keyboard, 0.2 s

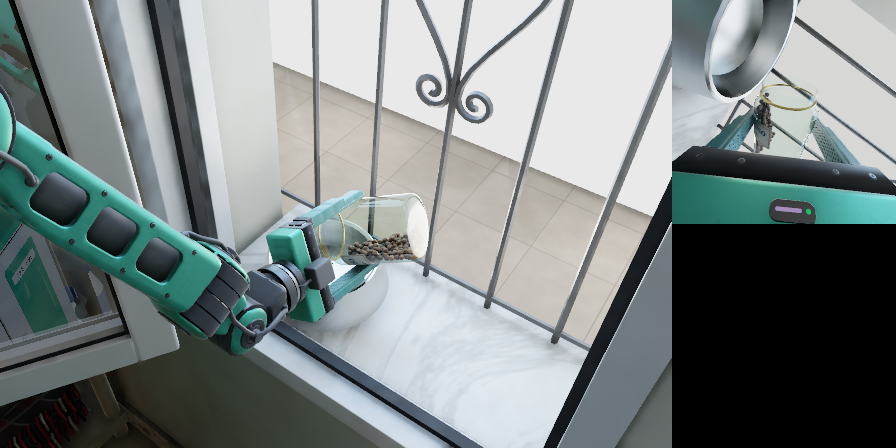R 45 691 706, 62 18 77, -25 -88 41, 99. Camera 840, 1 69 72, 100 -1 0

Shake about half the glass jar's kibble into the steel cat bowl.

> d13 r8 s4 l2 x10
